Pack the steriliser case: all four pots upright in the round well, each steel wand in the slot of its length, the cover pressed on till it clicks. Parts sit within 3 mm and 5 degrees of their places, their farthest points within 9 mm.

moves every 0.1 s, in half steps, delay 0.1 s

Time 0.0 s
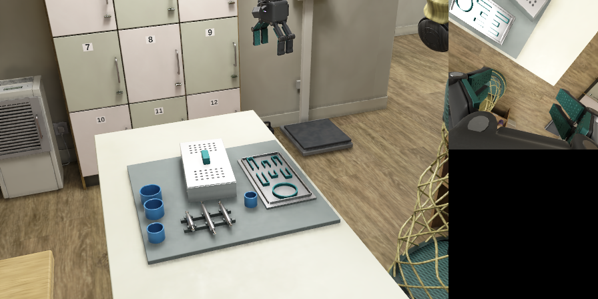C529 R531619616499600500447499585112e633502593

hold
B505500500
B517500500
R497502497 B531500500
B544500500
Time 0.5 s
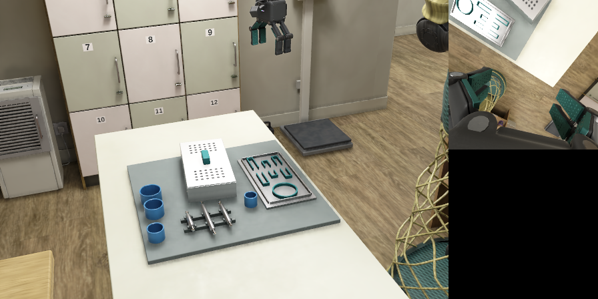C529 R528618614499600500447499585112e631502591

B552500501
B554500501
B552500500
B544500500
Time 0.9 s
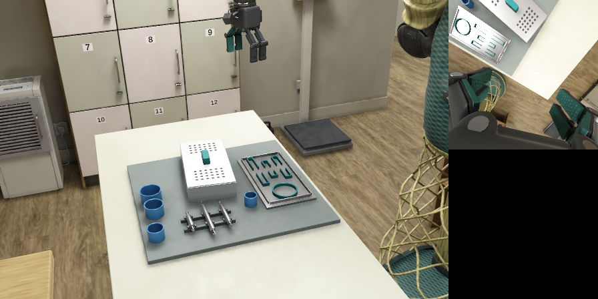C529 R509619601499600500447499585112e613502580

B530500501
B514500501
hold
hold
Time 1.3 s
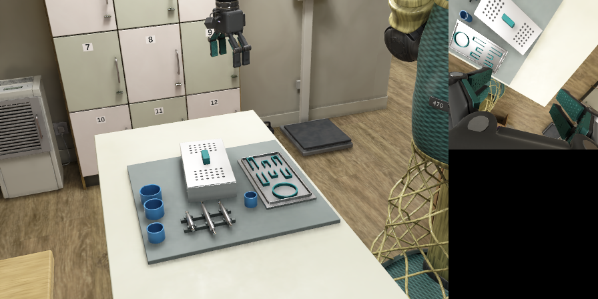C529 R499619595500600501447499585112e602502573

hold
hold
hold
hold
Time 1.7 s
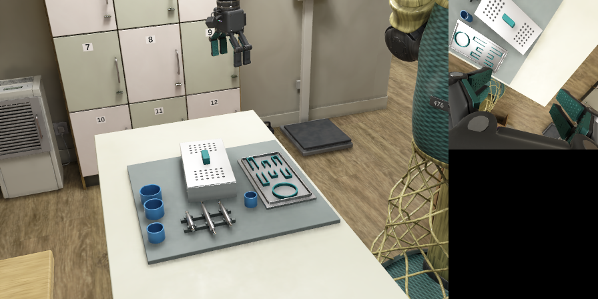C529 R499619595500600500447499585112e602502573

hold
hold
hold
R489506484500494500500
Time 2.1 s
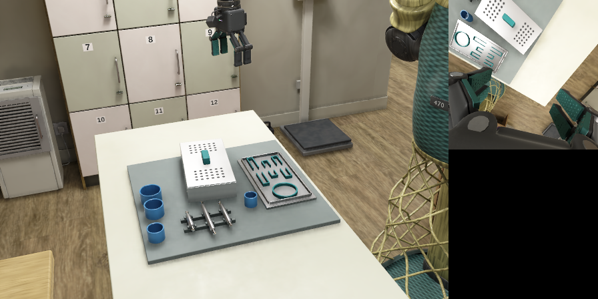C529 R500619595499600500447499585112e602502573

R477514468500490500493
R460526447500484500500
R448534434500478500493e452524485
R444538428500474500500e446530483
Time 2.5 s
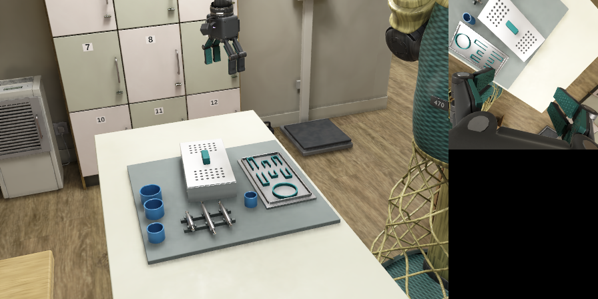C529 R494623587500600500439500579102e597504572

R443538425500474500496e444534484
R442540424499474502500e443536486
R442540424497474501495e445536487
R443540427497474501500e443540486
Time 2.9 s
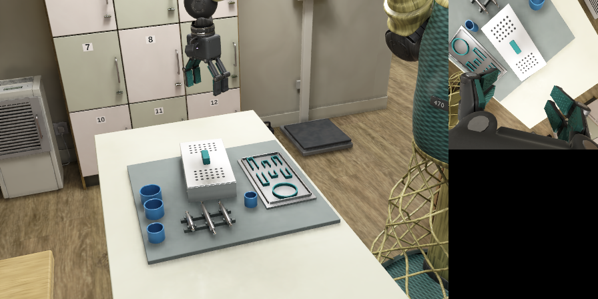C529 R481631571500600501425499566093e586511568

R443542427499474502496
R443544425499474502500
R443544425499474502496
R444544428499474502500
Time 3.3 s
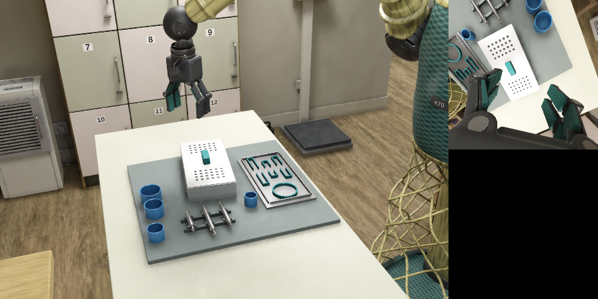C529 R469641555500600500413500550083e573521565

R444546429497474501497e444558482
R443550427497474501500
R444552429499474502500
R445554430499472502500
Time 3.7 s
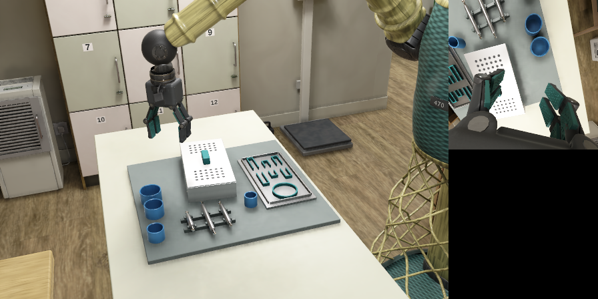C529 R457651539500600500405500532078e561533561

R448558434499474502500
R452564440499478502500
R458566447499480502500e456578481
R473558466e470560485
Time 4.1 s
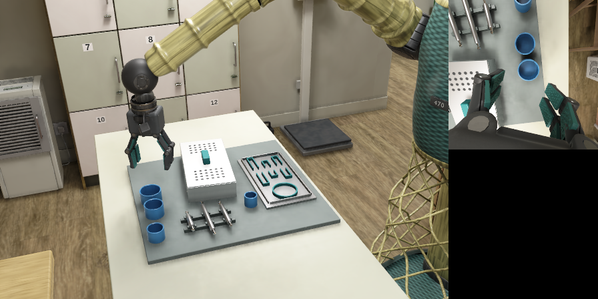C529 R446664525500600500401500515078e549550557

R489546484e482538490
R497526497
R500512500
hold
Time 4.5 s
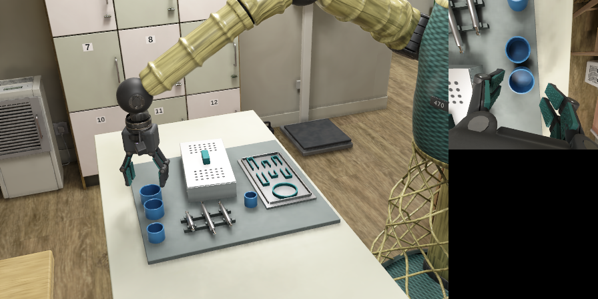C529 R443673522500600500401500512079e544559555

hold
hold
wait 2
R506514496501500498497
R510530493
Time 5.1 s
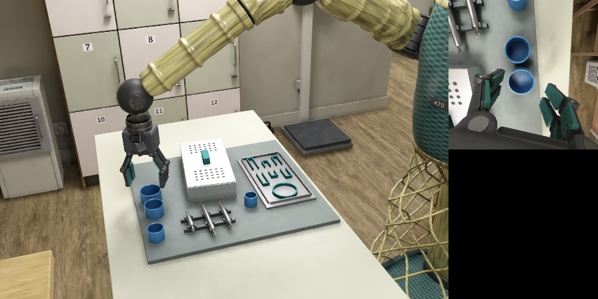C529 R443673522500600500401500512078e544559555

R507536494500500500488
R503530497
R502516501
hold
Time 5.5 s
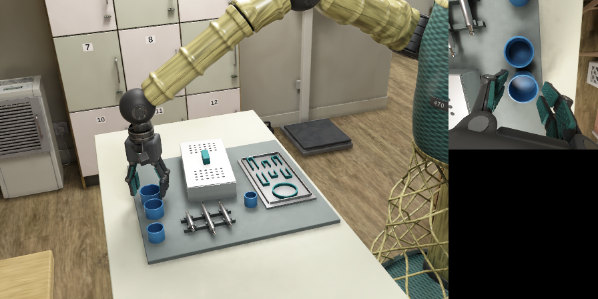C529 R444680521500600500401500512066e543563554

R500498500
R500498500500500500487
hold
hold
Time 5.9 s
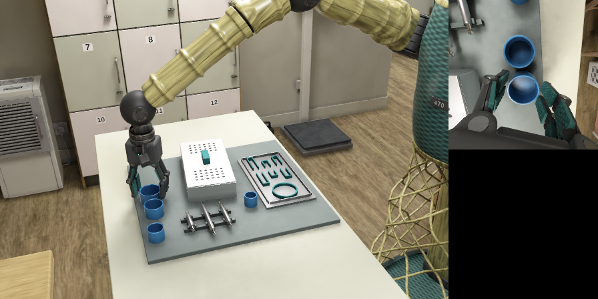C529 R444680521500600500401500512056e543563554

hold
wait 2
R503480499
R507456499
R524430500
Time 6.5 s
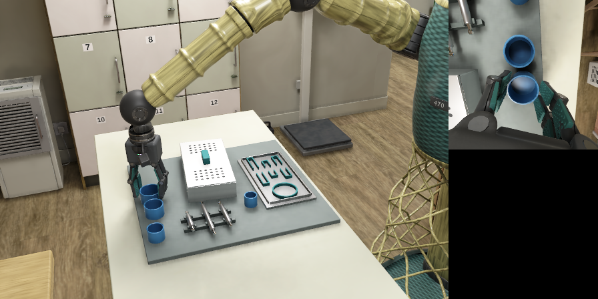C529 R444679521500600500401500512056e543562554

R546420500e547430497
R570424500e565418491
R591442501e574416491
R604460502e578422491
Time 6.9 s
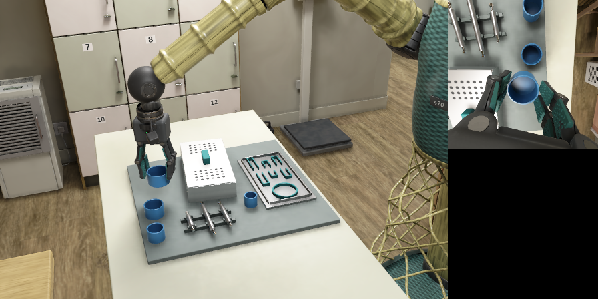C529 R453664521500600500401500512056e553548554

R608472504e580430491
R612484503501498498500e578438493
R614492504e567438507
R615500502e557442520
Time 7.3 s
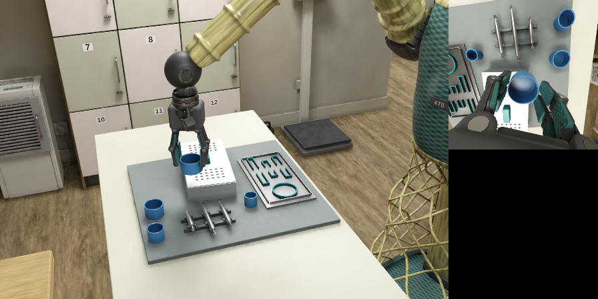C529 R476657522499600500401499511056e570532552

R613504501e546446529
R613510501e544452528
R613514501e548460515
R610520502e542468514
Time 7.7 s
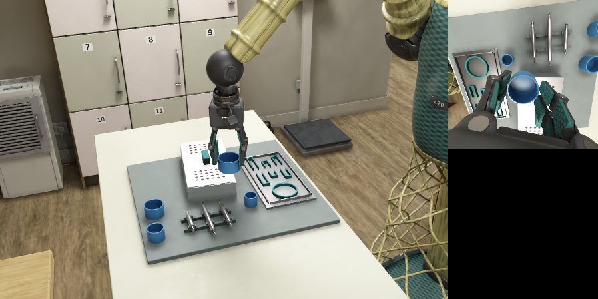C529 R500658523499600500401499511056e582520558

R608524502e531472518
R606534503e529480508
R597540503e528490495
R567542501e512502488
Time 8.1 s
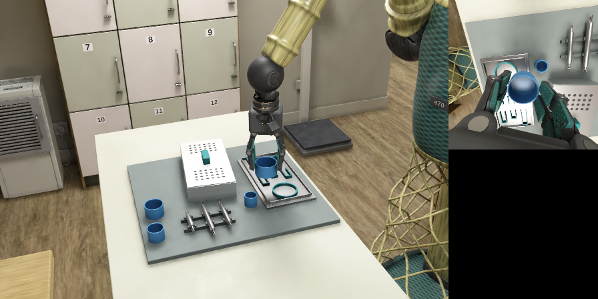C529 R523664524500600500401499511056e591513560

R538540499e495510487
R513528499e489510491
R504514502e491506496
R502504501e496502500
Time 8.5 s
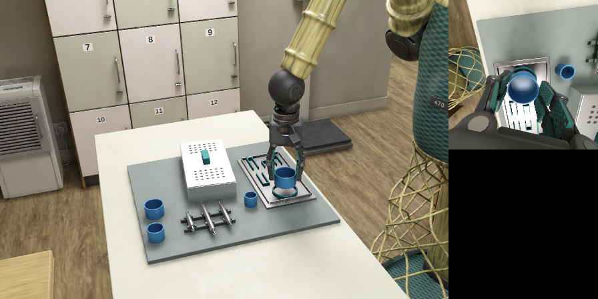C529 R533672524500600500401500511056e592515557

Re497502501
hold
hold
hold
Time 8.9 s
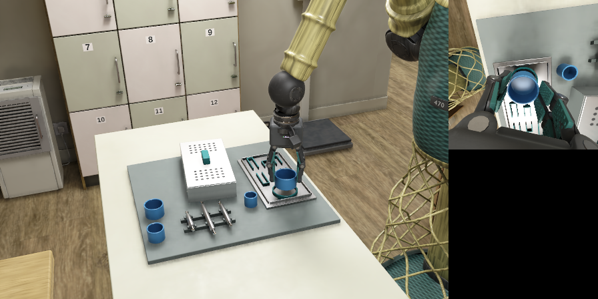C529 R533673524500600500401500511056e591515557

hold
R498506499
R496516500
R496522500
R498522499
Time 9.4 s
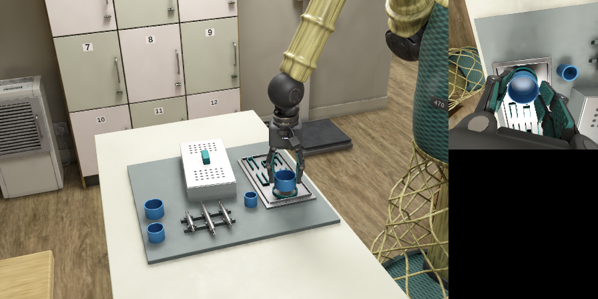C529 R533674524500600500401500511056e590516557

R500518500
R500512500499500502500
R500508500
hold
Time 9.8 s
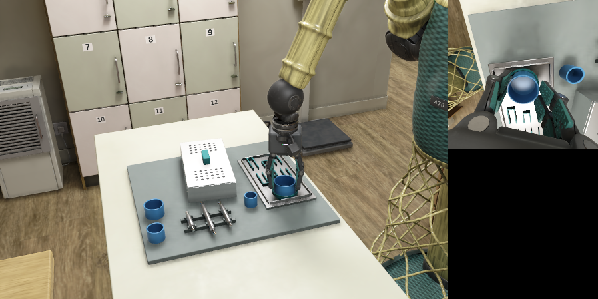C529 R533678524500600500401500511056e587518555

hold
R498500499500500500508
hold
R500500500
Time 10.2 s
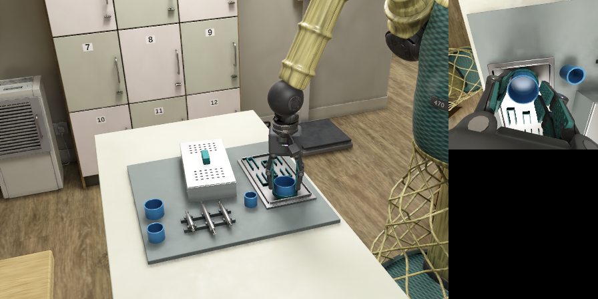C529 R533679524500600500401500511059e587518555

hold
hold
hold
R498482499
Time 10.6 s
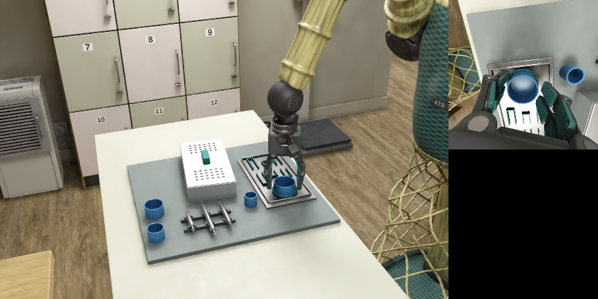C529 R533679524500600500401500511064e587518555

R492464499
R470450493500496500500
R442448488500492500500e496492514
R417458481500488500500e476506509
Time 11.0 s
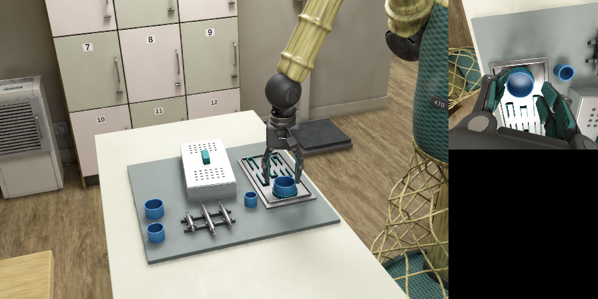C529 R530672523500600500401500510064e589516558

R404472480500486500503e457518508
R402482479500488500500e447526505
R400484480500488500504e444530504
R400490478499486502500e442536503
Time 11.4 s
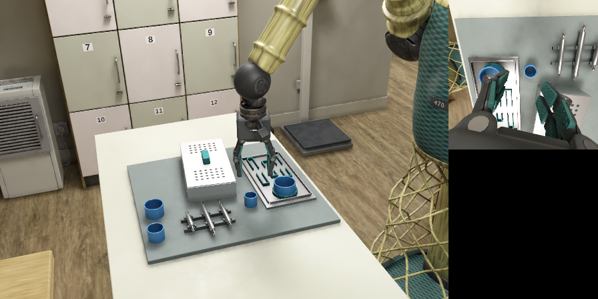C529 R510665519500600500400500501064e581519560

R400494478499486502504e440542502
R399498477499486502500
R399500477499488502500
R400504478499488502500
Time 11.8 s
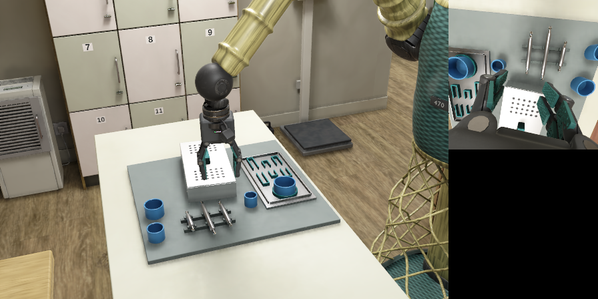C529 R489663514501600500400501490069e568528560

R400506478499486502500
R400510478499486502500
R400516478499488502500e439574495
R404524480499488502500e440582491
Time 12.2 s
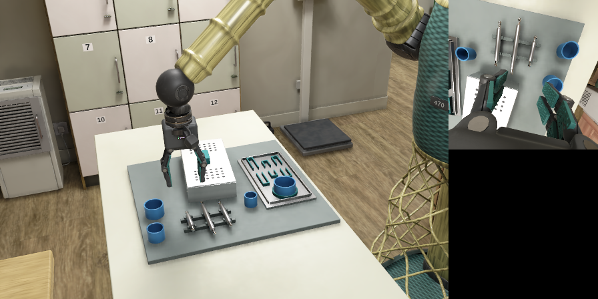C529 R467664509501600500402501481069e553541561

R415530480499488502500e445584496
R441536485499492502500e460568498
R469536491499496502500e476546496
R489524495e490522498
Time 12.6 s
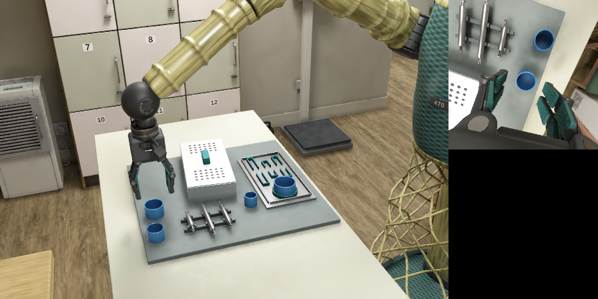C529 R449670506501600501404501473069e542559560

R499510497e498506499
R503502499e503498499
Re503498499
hold
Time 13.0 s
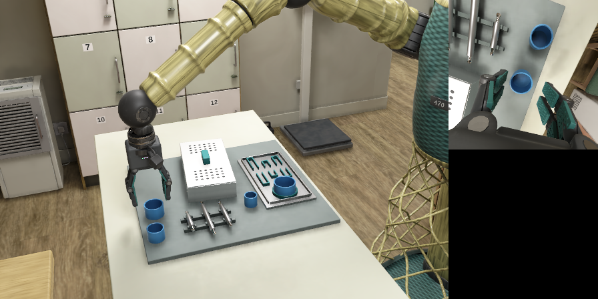C529 R448674505500600500404500472069e540562559

hold
hold
hold
R504512500
R509524500500500500490
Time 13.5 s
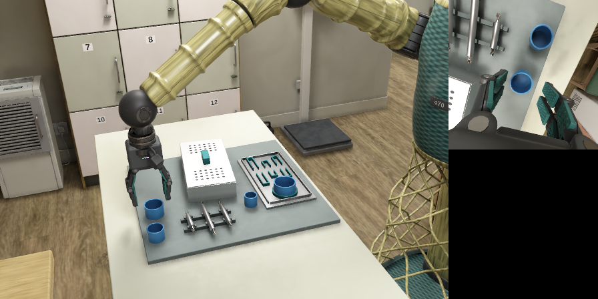C529 R448674505500600500404500472069e540562559

R509528500
R503522499
R500512500
R500504500
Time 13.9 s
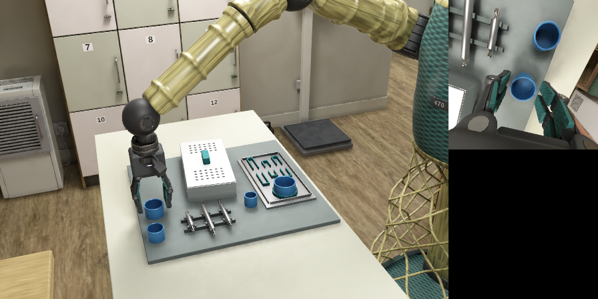C529 R449679505500600500404500472059e540563559

hold
R502500501499500502487
hold
hold
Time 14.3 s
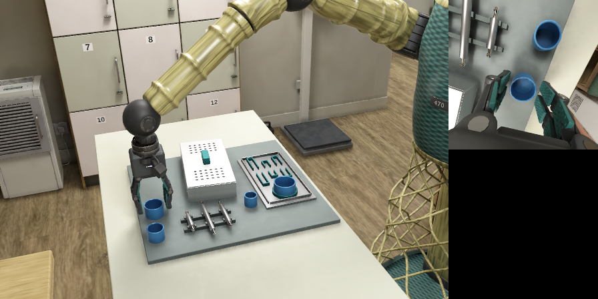C529 R449680505499600500404499472055e540563559

hold
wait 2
R503480499
R506460501
R526438505
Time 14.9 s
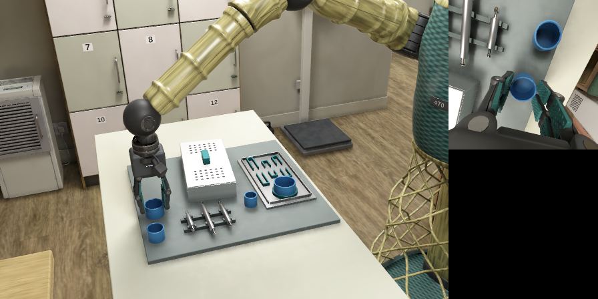C529 R449679505499600500404499472048e540562559

R550430511
R572434514
R588448519501498498500e561412509
R596462520e564416508
